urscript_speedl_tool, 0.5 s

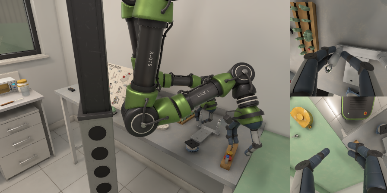R 325 417 519, 0 100 0, -32 0 95, 45, tips 0 -31 145, 12 30 147, -12 30 147. L 334 589 967, -18 97 19, 67 26 -69, 13, tips 0 15 145, 12 -14 147, -12 -17 146. Base. Camera 639, 0 41 91, 100 0 0

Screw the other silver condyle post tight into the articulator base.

speedl(in_tool([0.000, -0.001, 0.000, 0.00, 0.00, 0.00]), a=5) # right
rq_move(165) # right
set_thumb([0.000, 0.000, 0.000]) # right
set_index([0.000, 0.000, 0.000]) # right
set_middle([0.000, 0.000, 0.000]) # right
speedl(in_tool([-0.008, -0.003, 0.001, -0.01, 0.53, 1.97]), a=5) # left
rq_move(255) # left
set_thumb([0.000, -0.006, -0.002]) # left
set_index([0.000, 0.000, 0.000]) # left
set_middle([0.000, 0.002, -0.001]) # left
set_base([0.000, 0.000, 0.000])
